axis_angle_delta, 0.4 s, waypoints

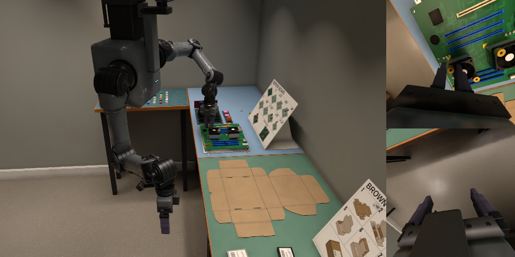R 313 -447 99, 0 0 -100, 24 -97 0, 94. L 271 355 86, 0 0 -100, 98 -21 0, 23. Base. Camera 656 -1265 897, -25 86 -45, 96 28 -1

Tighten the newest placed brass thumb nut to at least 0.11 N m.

right position: 0.0 0.0 0.0; rotation: 0.51 -0.26 -0.82 0.5
left position: 0.1 0.0 0.0; rotation: 0.00 0.00 1.00 54.7
base: 0.0 0.0 0.0
